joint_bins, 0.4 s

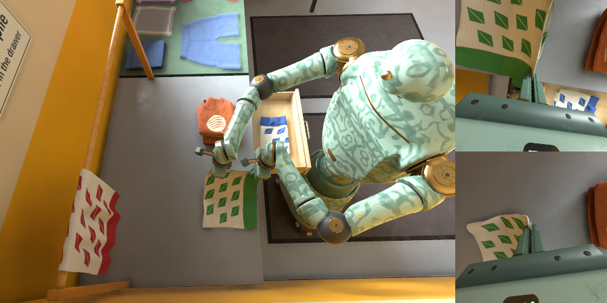R joints 80 13 -76 63 88 -103 -77, 632 -102 901, 24 -8 -97, -36 -93 -1, 4. L joints 87 9 -94 93 90 -94 96, 485 -44 899, 28 -10 -96, -35 -94 -1, 3. Torso joints 311. Base. Camera 693 262 1896, -13 -39 -91, -94 34 -1

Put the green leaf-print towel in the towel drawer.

130 128 128 131 131 124 131 7 131 130 128 132 130 126 131 0 128 128 128 128
